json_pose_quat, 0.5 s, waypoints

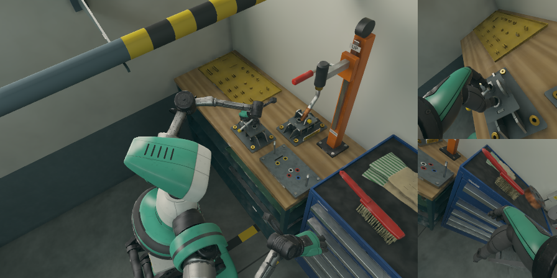R 420 -355 198, 0 0 -100, 100 0 0, 96, tips 15 -12 123, 21 106 124, 4 106 125, -13 107 122, -28 104 102. L 606 325 104, 10 0 -100, 7 -100 0, 14, tips 15 -27 124, 15 -67 125, 6 -43 74, -10 -40 66, -21 -39 60. Base. Camera 126 -597 1217, 16 63 -76, 90 -40 -15
{"right": {"position": [0.420, -0.355, 0.198], "rotation": [0.000, 0.708, 0.706, 0.000], "gripper": 0.096, "thumb": [0.015, -0.012, 0.123], "index": [0.021, 0.106, 0.124], "middle": [0.004, 0.106, 0.125], "ring": [-0.013, 0.107, 0.122], "little": [-0.028, 0.104, 0.102]}, "left": {"position": [0.606, 0.325, 0.104], "rotation": [0.001, -0.998, -0.034, -0.050], "gripper": 0.014, "thumb": [0.015, -0.027, 0.124], "index": [0.015, -0.067, 0.125], "middle": [0.006, -0.043, 0.074], "ring": [-0.010, -0.040, 0.066], "little": [-0.021, -0.039, 0.060]}, "base": [0.000, 0.000, 0.000]}

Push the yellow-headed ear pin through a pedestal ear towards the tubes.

{"left": {"position": [0.592, 0.325, 0.110], "rotation": [0.002, -0.993, -0.034, -0.112], "gripper": 0.013, "thumb": [0.015, -0.026, 0.124], "middle": [0.006, -0.044, 0.074]}}
